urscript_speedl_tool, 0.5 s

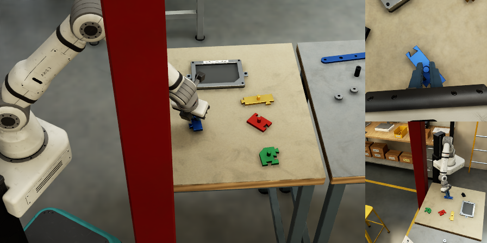R 19 1481 1348, 19 91 37, 90 -1 -44, 12. Base. Camera 1517, -1 75 67, 100 2 0

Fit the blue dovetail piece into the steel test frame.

speedl(in_tool([0.087, -0.012, -0.051, -0.21, -0.01, 0.46]), a=5)
rq_move(255)
set_base([0.000, 0.000, 0.000])
